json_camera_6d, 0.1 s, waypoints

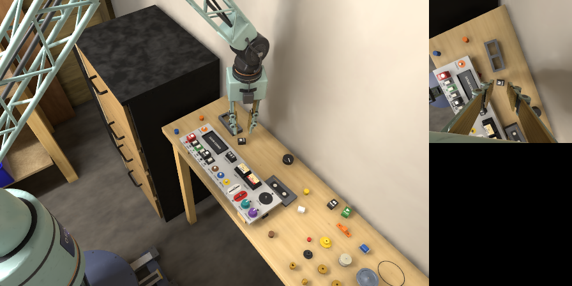R 102 -59 1153, 1 64 77, 100 -7 4, 41. Base. Camera 947, -2 -63 -78
{"arm": {"position": [0.102, -0.059, 1.153], "rotation": [-0.078, -0.769, 0.634, 0.997, -0.069, 0.039], "gripper": 0.041}, "base": [0.000, 0.000, 0.000]}

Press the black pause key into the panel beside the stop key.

{"arm": {"position": [0.101, -0.039, 1.178], "rotation": [-0.080, -0.770, 0.632, 0.997, -0.073, 0.037], "gripper": 0.041}, "base": [0.000, 0.000, 0.000]}
